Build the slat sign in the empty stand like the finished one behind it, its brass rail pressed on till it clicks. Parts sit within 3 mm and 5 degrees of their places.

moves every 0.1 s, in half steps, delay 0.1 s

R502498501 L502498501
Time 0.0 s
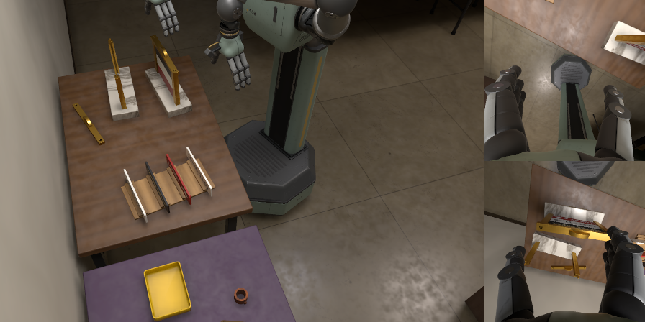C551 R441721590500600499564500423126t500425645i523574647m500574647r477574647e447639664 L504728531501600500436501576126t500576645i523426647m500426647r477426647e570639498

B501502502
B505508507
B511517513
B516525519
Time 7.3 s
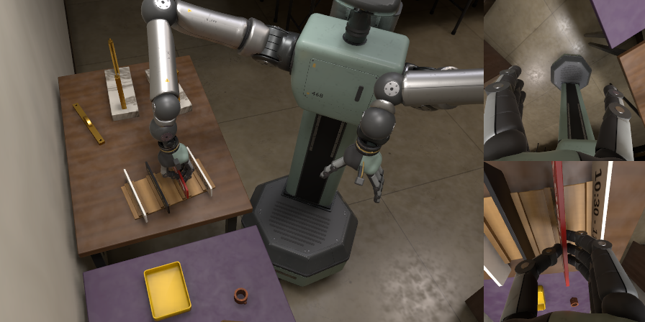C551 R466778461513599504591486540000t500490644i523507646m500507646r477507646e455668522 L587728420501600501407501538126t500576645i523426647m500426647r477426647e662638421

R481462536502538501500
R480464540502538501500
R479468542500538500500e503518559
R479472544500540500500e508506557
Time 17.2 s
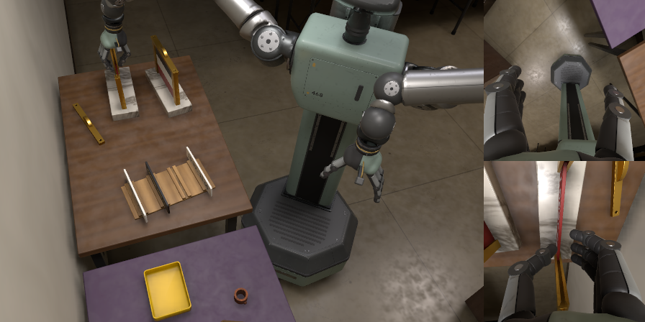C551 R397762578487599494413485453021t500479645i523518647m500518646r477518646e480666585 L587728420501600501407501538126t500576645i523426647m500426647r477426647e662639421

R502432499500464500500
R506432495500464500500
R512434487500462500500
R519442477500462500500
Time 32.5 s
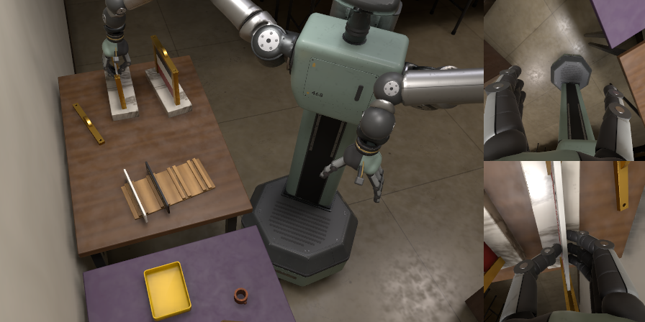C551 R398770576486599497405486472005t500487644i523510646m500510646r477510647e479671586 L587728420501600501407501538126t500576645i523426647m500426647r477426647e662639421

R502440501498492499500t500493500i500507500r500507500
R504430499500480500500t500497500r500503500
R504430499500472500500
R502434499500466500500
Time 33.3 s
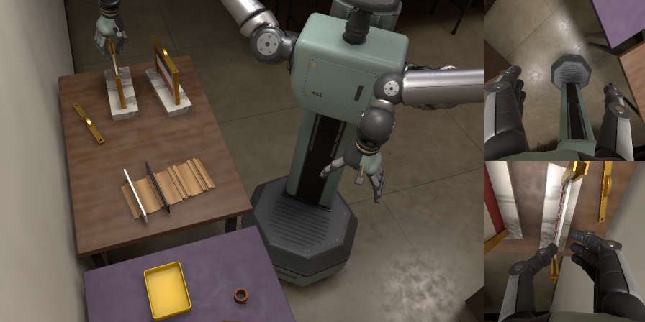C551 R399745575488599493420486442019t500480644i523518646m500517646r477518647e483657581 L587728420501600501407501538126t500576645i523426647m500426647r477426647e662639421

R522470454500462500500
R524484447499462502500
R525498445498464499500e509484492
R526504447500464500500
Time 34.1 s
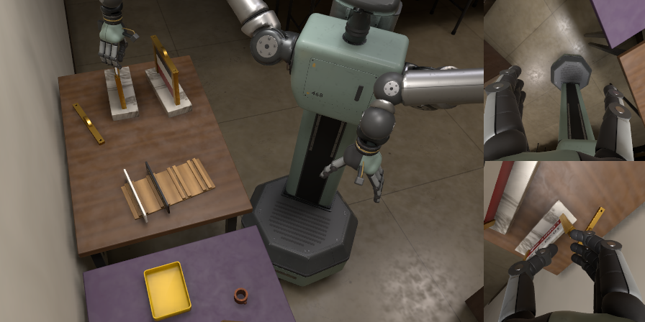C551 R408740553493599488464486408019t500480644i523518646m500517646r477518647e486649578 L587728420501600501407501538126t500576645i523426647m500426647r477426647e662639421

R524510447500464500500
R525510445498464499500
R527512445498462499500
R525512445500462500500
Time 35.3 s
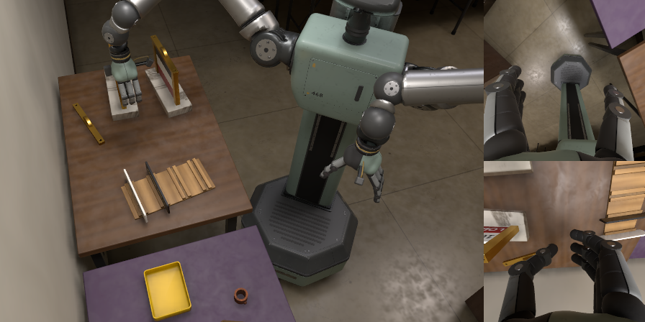C551 R423748515505599487546486412019t500480644i523518646m500517646r477518647e478647567 L587728420501600501407501538126t500576645i523426647m500426647r477426647e662639421

R527510445500464500500
R525510445500464500500
R525510445499464502500
R525512443499462502500
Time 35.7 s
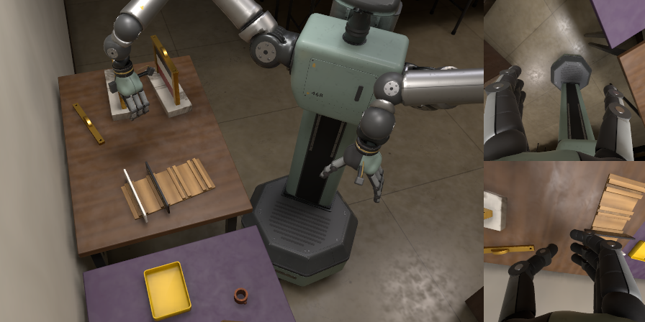C551 R428751503509599489568486428019t500480644i523518646m500517646r477518647e474647560 L587728420501600501407501538126t500576645i523426647m500426647r477426647e662639421

R525510443498462499500
R527510443498462499500
R527510445500464500500
R527512445500464500500
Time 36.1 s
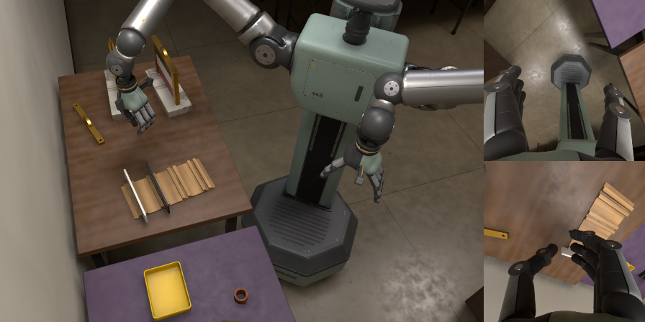C551 R433754490511599491586486451019t500480644i523518646m500517646r477518647e470648551 L587728420501600500407501538126t500576645i523426647m500426647r477426647e662639421

R527512443500462500500
R525510443500462500500e492494437
R525510443498464499500e494494436
R527510443498464499500
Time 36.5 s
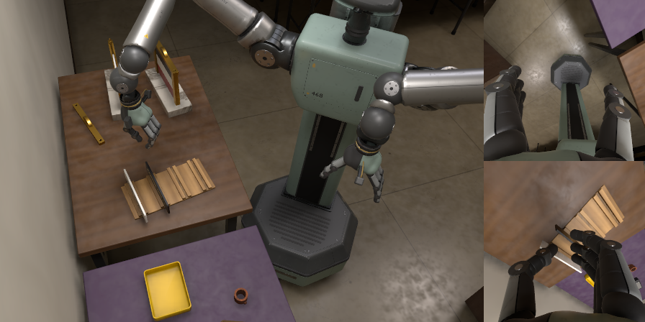C551 R438756480513599495596486474019t500480644i523518646m500517646r477518647e467647538 L587728420501600500407501538126t500576645i523426647m500426647r477426647e662639421

R527512445500464500500
R527514445500462500500
R526518447498464499500
R524524449498464499500e492516441
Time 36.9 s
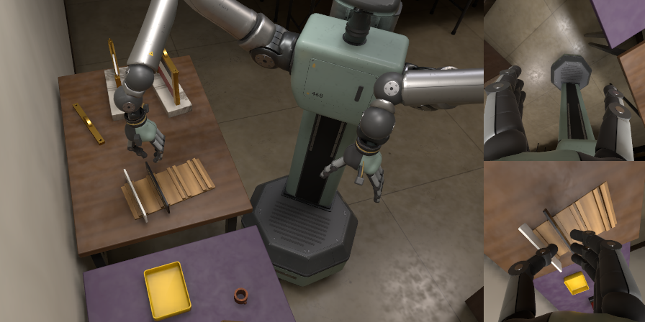C551 R444760466514599499599486505019t500480644i523518646m500517646r477518647e467646524 L587728420501600500407501538126t500576645i523426647m500426647r477426647e662639421

R521534456500462500500e487528446
R519542464498464499500e485534452
R514546475498466499500e485536460
R508546486498470501500e488532463
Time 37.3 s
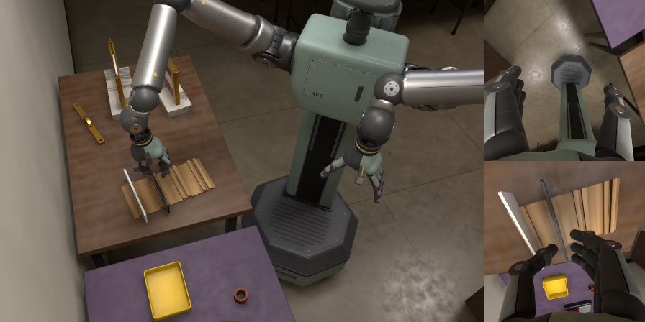C551 R448767455514599503594486532019t500480644i523518646m500517646r477518647e465651512 L587728420501600501407501538126t500576645i523426647m500426647r477426647e662639421

R506540495499480502500
R504528499500492500500
R504514501
hold
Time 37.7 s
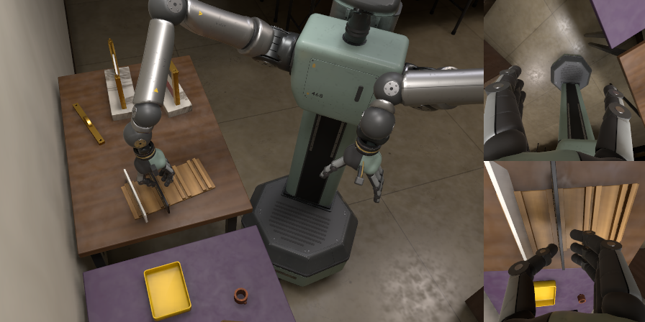C551 R449776453513599505587486547019t500480644i523518646m500517646r477518647e463656507 L587728420501600501407501538126t500576645i523426647m500426647r477426647e662638421

hold
hold
R498510501i500499500m500499500r500498500
R495526503t500504500i500496500m500496500r500495500
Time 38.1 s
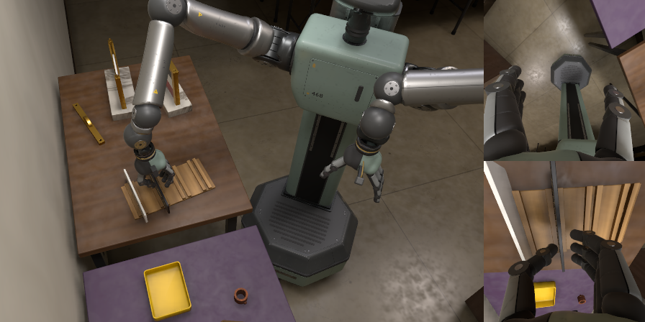C551 R449777454513599505587486546019t500480644i523518646m500517646r477518647e463657507 L587728420501600501407501538126t500576645i523426647m500426647r477426647e662639421

R497534503
R499536502i500496500m500496500r500495500
R501530502t500504500i500496500m500496500r500495500
R502518501499498502500t500504500i500496500m500496500r500495500
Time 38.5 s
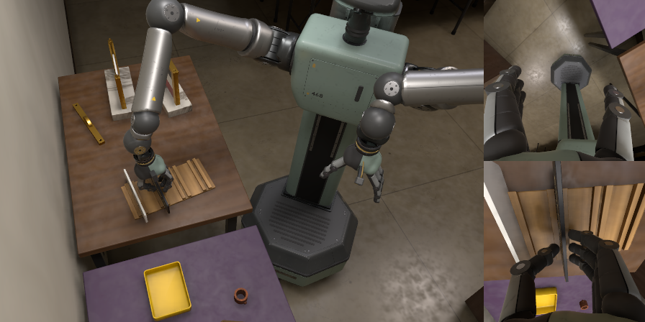C551 R448784454513599505587486546013t500483644i523514646m500514646r477514647e461661504 L587728420501600501407501538126t500576645i523426647m500426647r477426647e662639421

R504506501i500496500m500496500r500495500
R504500501t500504500i500496500m500496500r500495500
Rt500504500i500496500m500496500r500495500
Rt500501500i500496500m500496500r500498499
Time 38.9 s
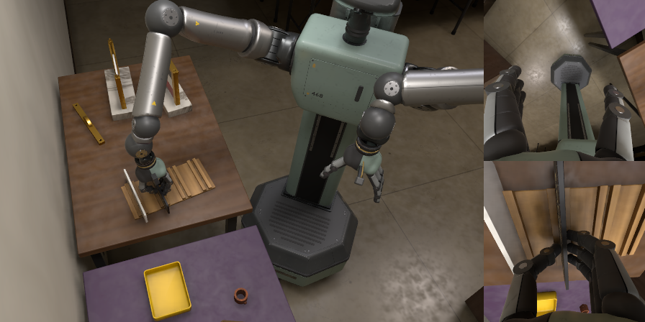C551 R448787454513599505587487547006t500486644i523511646m500510646r477509647e461662503 L587728420501600501407501538126t500576645i523426647m500426647r477426647e662639421

Rt500499500i500501500m500495500r500500499
Rt500513494i500494497m500494497r500492496
Rt500527484i500487493m500487493r500484493
Rt500537475i500480490m500482490r500479490
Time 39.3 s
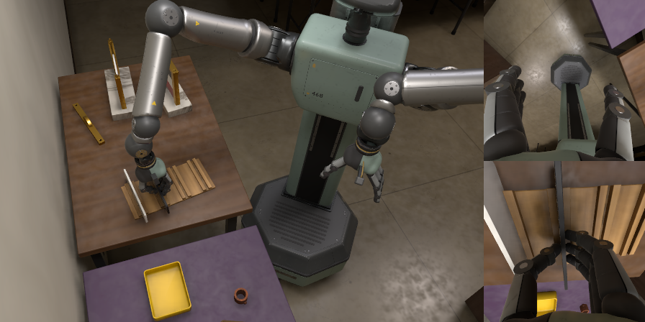C551 R448787454513599505587487547002t500487645i523509646m500507647r477507646e461662503 L587728420501600501407501538126t500576645i523426647m500426647r477426647e662639421

Rt500535476m500482490r500480490
R502494501
R502476501t500533477m500481490r500479489
R501458502500504500500
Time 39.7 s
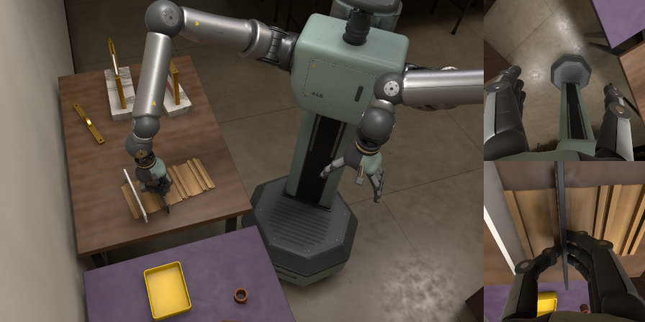C551 R448787454513599505587487547000t500490644i523508645m500507646r477506646e461662503 L587728420501600501407501538126t500576645i523426647m500426647r477426647e662639421

R500450508500516500500
R497450518502528501500
R492454527500534500500
R490458535500538500500
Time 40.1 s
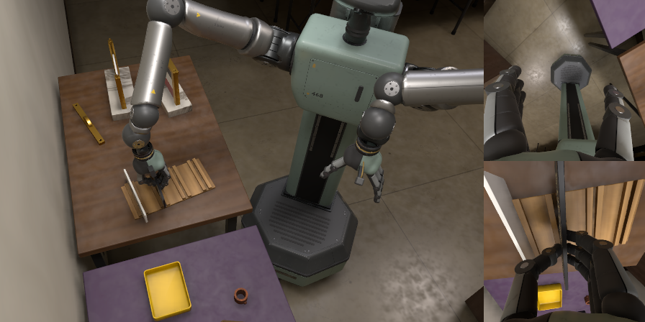C551 R447777455513599503592487537000t500490644i523508646m500507646r477506646e461658509 L587728420501600501407501538126t500576645i523426647m500426647r477426647e662639421

R488464540502538501500
R486468542502538501500
R484470545500538500500
R486472548500538500500
